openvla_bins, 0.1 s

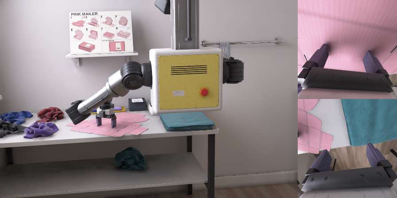R 86 -45 2006, 3 98 21, 99 -5 9, 94. L -258 157 2068, 3 98 21, 89 7 -45, 94. Base. Camera 591, -3 -98 -21

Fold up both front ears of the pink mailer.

128 128 128 128 128 128 255 128 129 126 129 126 128 255 128 128 128
